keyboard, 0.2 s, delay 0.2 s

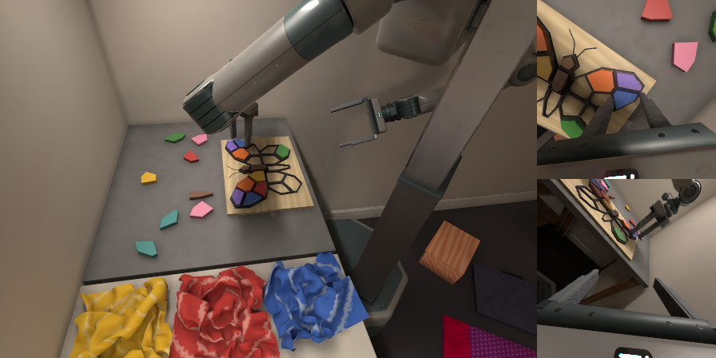R 300 634 960, -91 41 3, -27 -65 71, 128. L -73 663 901, 0 100 0, -78 0 62, 61. Base. Camera 691, 3 69 72, 100 -5 0

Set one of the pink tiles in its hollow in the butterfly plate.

L> a41 r1 w9 e1
